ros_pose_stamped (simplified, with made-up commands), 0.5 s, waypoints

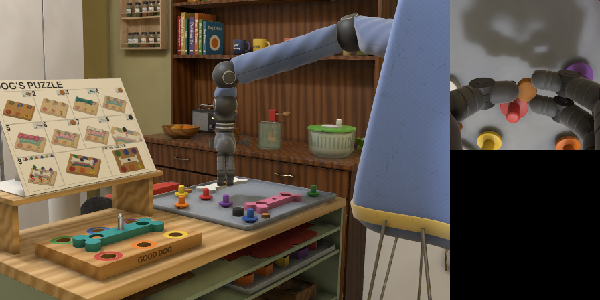R 824 -344 939, 0 0 -100, -66 75 -1, 11, tips 0 -18 158, 15 16 159, -15 15 160. Base. Camera -245 1116 1338, 58 -80 -15, -81 -59 1
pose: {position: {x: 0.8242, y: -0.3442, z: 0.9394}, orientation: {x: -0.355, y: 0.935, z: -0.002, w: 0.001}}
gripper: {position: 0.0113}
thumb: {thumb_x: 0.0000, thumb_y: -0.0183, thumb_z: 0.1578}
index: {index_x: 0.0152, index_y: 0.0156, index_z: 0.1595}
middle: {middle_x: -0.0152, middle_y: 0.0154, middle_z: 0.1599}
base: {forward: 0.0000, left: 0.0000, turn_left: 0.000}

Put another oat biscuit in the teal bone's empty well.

pose: {position: {x: 0.7845, y: -0.1454, z: 0.9498}, orientation: {x: -0.362, y: 0.932, z: -0.002, w: -0.001}}
gripper: {position: 0.0000}
thumb: {thumb_x: 0.0000, thumb_y: -0.0151, thumb_z: 0.1565}
index: {index_x: 0.0152, index_y: 0.0116, index_z: 0.1575}
middle: {middle_x: -0.0152, middle_y: 0.0122, middle_z: 0.1586}
